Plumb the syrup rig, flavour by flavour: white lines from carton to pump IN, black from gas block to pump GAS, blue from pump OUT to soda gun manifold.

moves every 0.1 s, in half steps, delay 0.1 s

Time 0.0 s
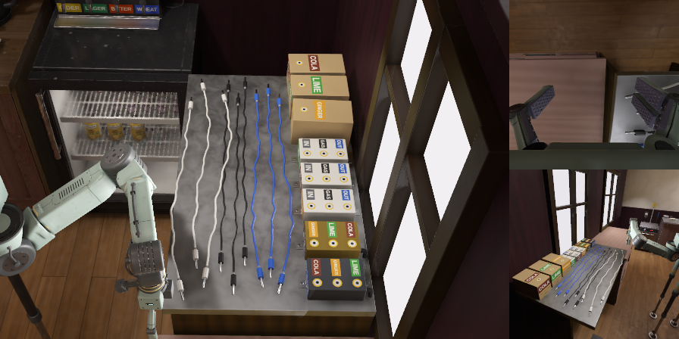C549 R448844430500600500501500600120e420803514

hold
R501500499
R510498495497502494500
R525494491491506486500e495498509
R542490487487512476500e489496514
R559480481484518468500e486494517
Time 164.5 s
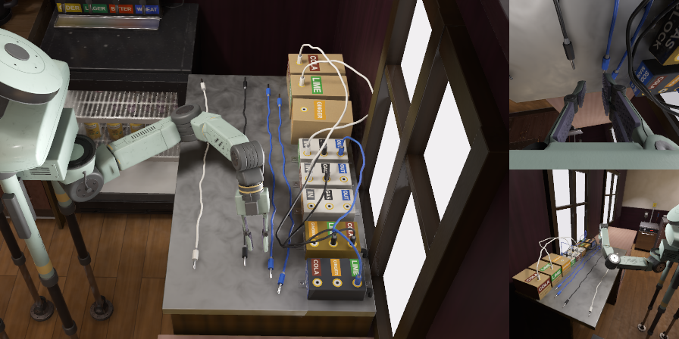C549 R509840482514586451599484500027e457826581

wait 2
R506508500
R517518500503502500500
R531532499506502500500
R537542499508502500500
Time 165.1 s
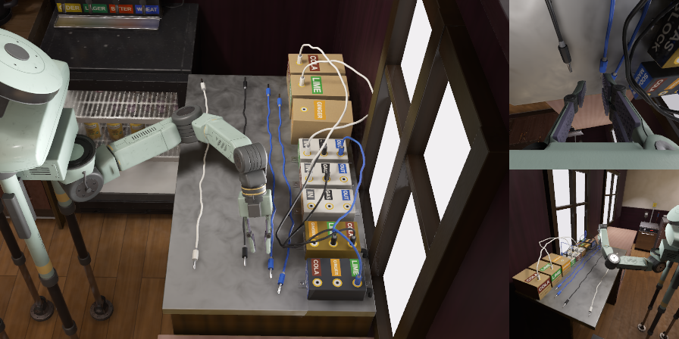C549 R512843482513587453599484499027e457826580

R534546499507502498500e514518480
R523544499504502498500
R513536501
R504528501
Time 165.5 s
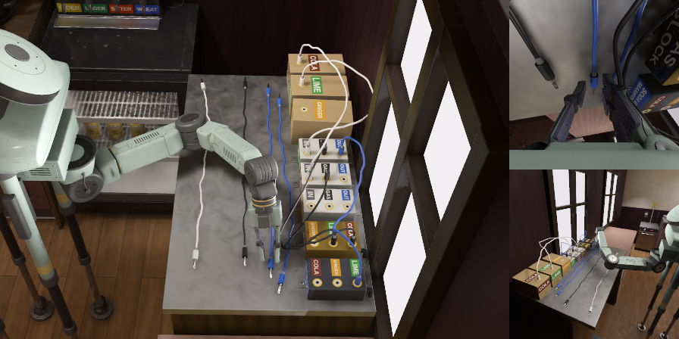C549 R518852482513589456599484497027e460830577

R500518500
R500510500
R500504500
hold
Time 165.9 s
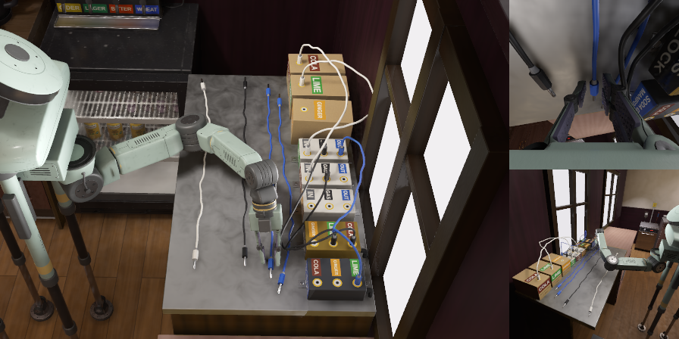C549 R518856482513589456599484497027e460832577

R500502500501500501473
hold
hold
hold
hold
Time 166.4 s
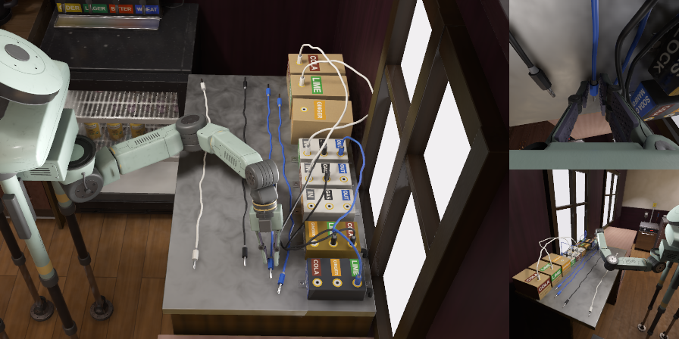C549 R519856482513589457599484497016e460832577

hold
hold
hold
R499496499500500500500
R496490499501502499500
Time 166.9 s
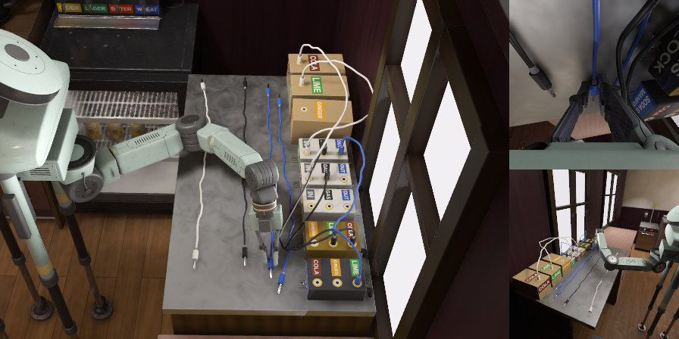C549 R518856482513589457599484497015e460832577

R490480499507504496500
R484472499513506493500
R479468496519510488500
R473466494525514485500
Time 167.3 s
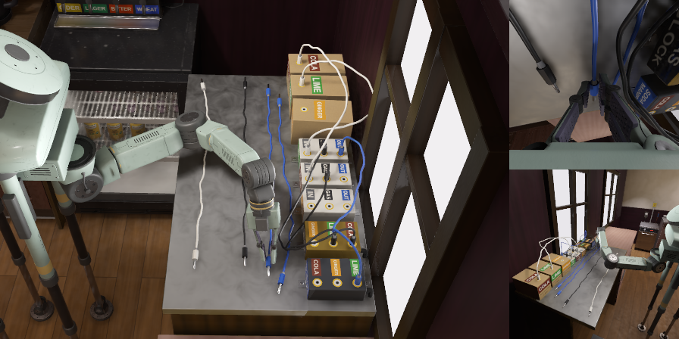C549 R516852482515591461598481494015e460827577

R470466491528516485500
R471464487529516484500
R477464484529514484500
R481466479529514484500
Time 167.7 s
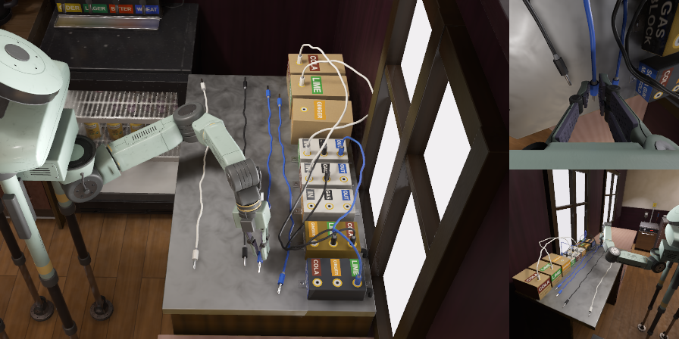C549 R510844480523595478594473478015e460815571

R485466475529516484500
R489466473528516485500
R496470472525514485500
R502472469526514484500
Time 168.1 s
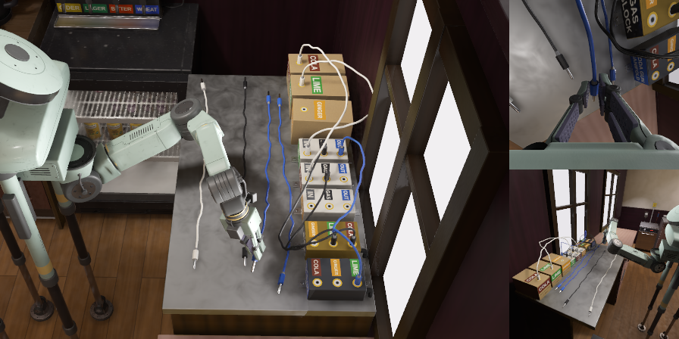C549 R507837475532594495586468461015e460803561

R505472466526514484500
R507474466526514484500
R515478467526514484500
R517480467525514485500
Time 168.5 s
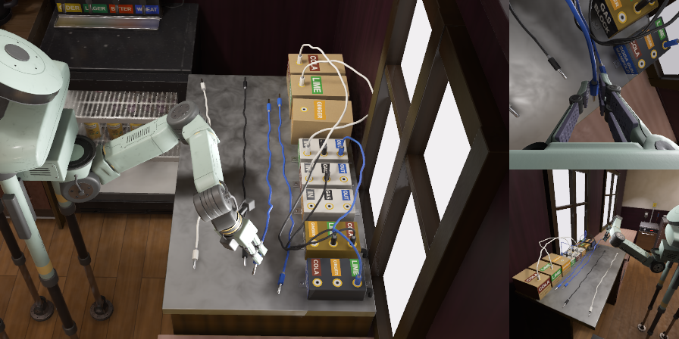C549 R508831468544589510578468446015e460794548

R522482468525514485500
R526484467526514484500e500490445
R530488468528516482500e507506446
R533492471526516484500e508516450
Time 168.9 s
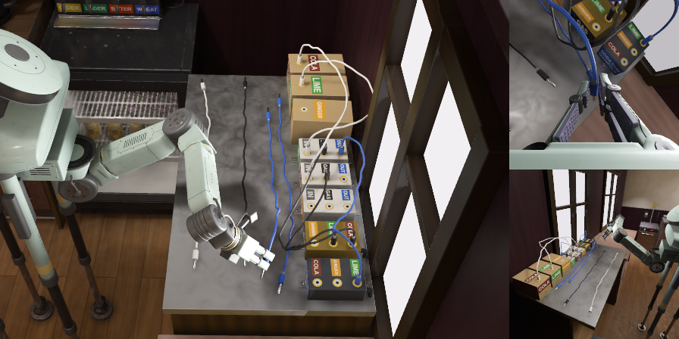C549 R513827461555581521568472432015e459791535

R535496475525514482500e503512456
R538498478525514482500
R539500479526516484500
R541504483526516484500
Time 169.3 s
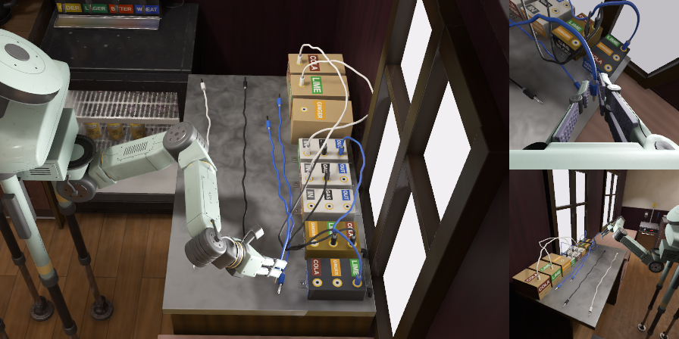C549 R520826455567568530557479420015e460793525

R544508489528516482500
R545510493528516482500e507518484
R548514499525514485500e514528494
R554516507521512487500e514526500
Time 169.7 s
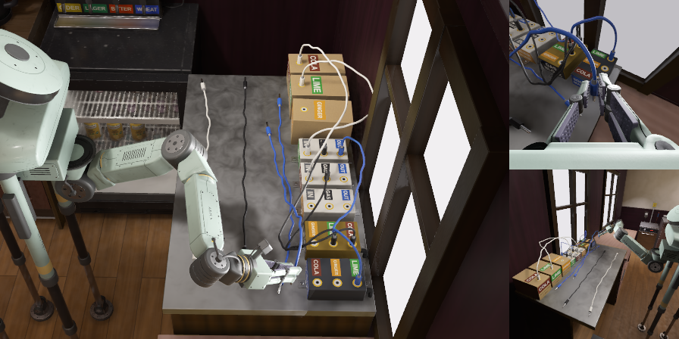C549 R530827452578553534545491411015e460795519

R554514513514508491500
R550512517508506494500
R539508514506504497500
R526504511
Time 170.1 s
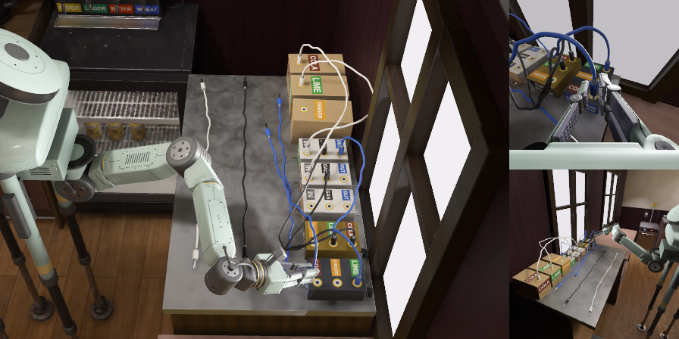C549 R541830455584543535539499408015e463799519

R511502505
hold
hold
hold
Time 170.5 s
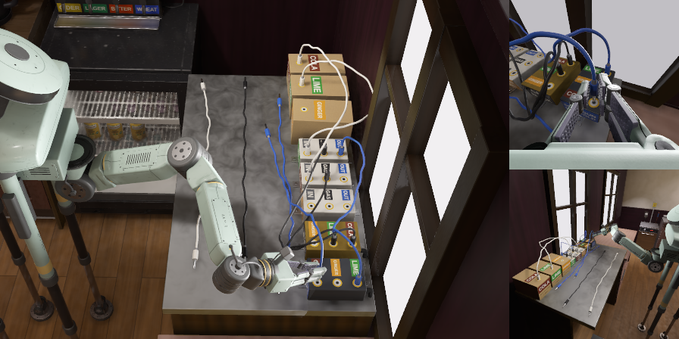C549 R545831456584542534538499408015e463800520

hold
R500504500
R501512499
R501518499
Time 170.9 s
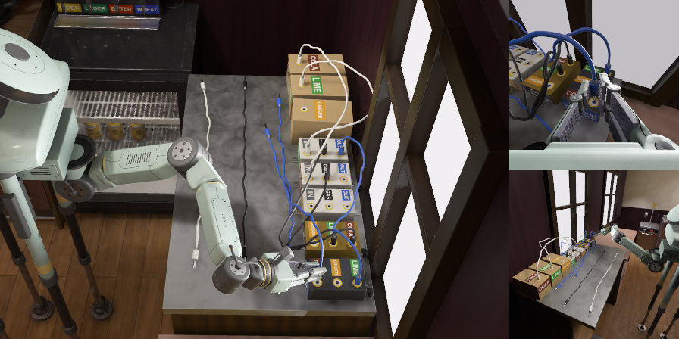C549 R545832456584542534538499408015e463800520

R500522500
R500528500499500501500
R500532500
R500536500499500504500
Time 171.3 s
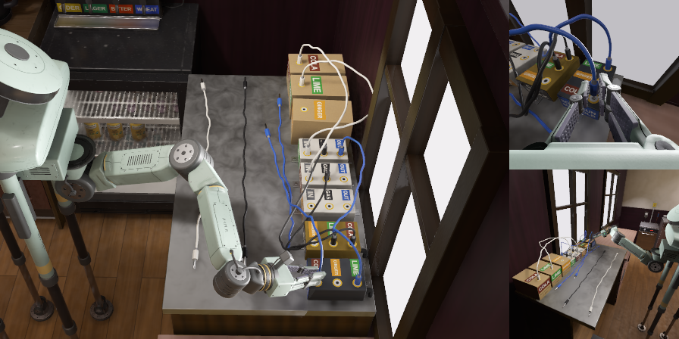C549 R545836456584542534538499408015e464802520

R503542500499500507500
R503544500497500509500
R503540500497500509500
R501530499499500507500
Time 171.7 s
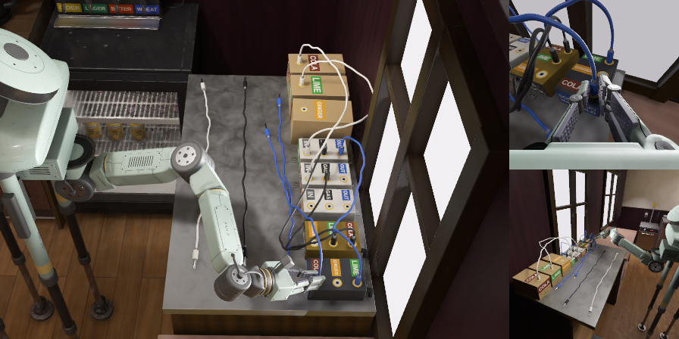C549 R545841456583543534539498408015e465805520

R501524499500500506500
R500516500502500504500
R499508499
R499506499501500501500
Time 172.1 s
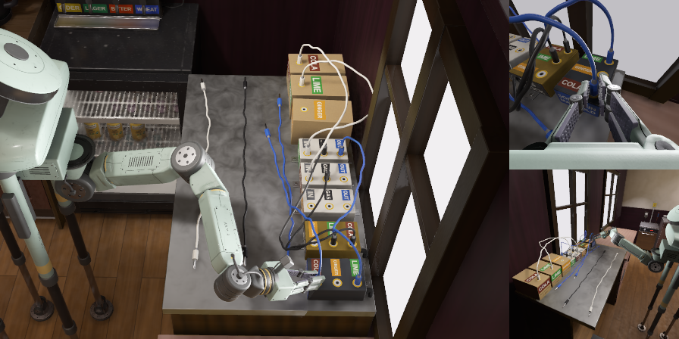C549 R545841456583543534539498408015e465805520

hold
hold
R500504500500500503510
R499502499500500500509
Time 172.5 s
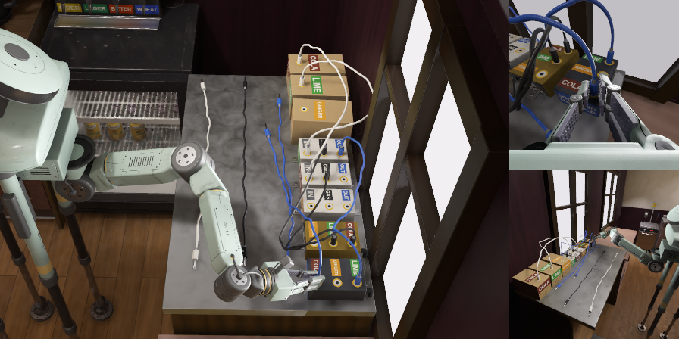C549 R545841456583543535539498408015e465805520

R493500496
R486496492
R468488487
R453478486501504501500
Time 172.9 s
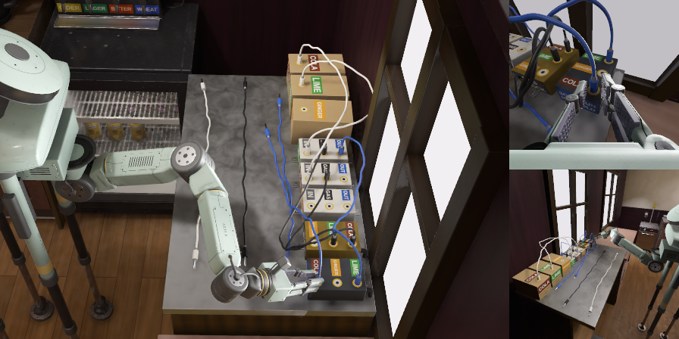C549 R543841455584543535539498408024e465804520

R439470489506510505500
R432464502510516507500e493472537
R433462522514524511500e495476564
R440466546517526514503e495480586
